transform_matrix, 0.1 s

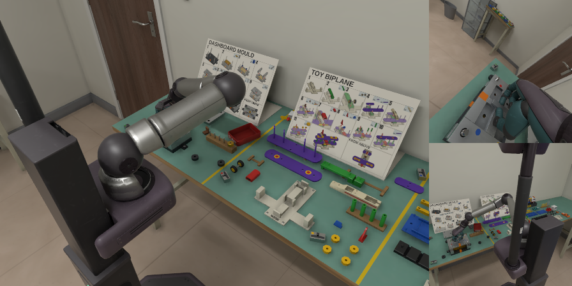R 453 352 89, 0 4 -100, -9 100 4, 2, tips 18 34 107, 18 56 109, 6 45 63, -10 43 56, -22 42 51. Base. Camera -234 -682 941, 53 57 -63, 69 -72 -8
matrix: -0.996 -0.086 -0.005 0.453 -0.086 0.995 0.044 0.352 0.001 0.045 -0.999 0.089; gripper: 0.002; thumb: 0.018 0.034 0.107; index: 0.018 0.056 0.109; middle: 0.006 0.045 0.063; ring: -0.010 0.043 0.056; little: -0.022 0.042 0.051
base: 0.000 0.000 0.000

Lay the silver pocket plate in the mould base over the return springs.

matrix: -0.996 -0.086 -0.005 0.453 -0.086 0.995 0.045 0.352 0.001 0.046 -0.999 0.084; gripper: 0.000; thumb: 0.019 0.055 0.092; index: 0.023 0.037 0.094; little: -0.021 0.042 0.051
